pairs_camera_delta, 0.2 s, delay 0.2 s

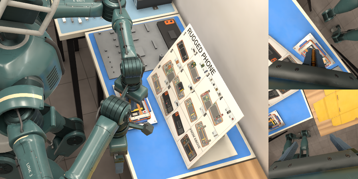R -51 177 1257, -2 61 79, 14 79 -60, 110. L -13 57 1561, -2 61 79, -81 -47 34, 12. Base. Camera 1360, 2 -61 -79

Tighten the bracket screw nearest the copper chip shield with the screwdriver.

R: position x=+0 y=+0 z=+0 | L: position x=-6 y=-16 z=+11 rotation rx=+1.4 ry=-32.3 rz=-41.6 grip=-12
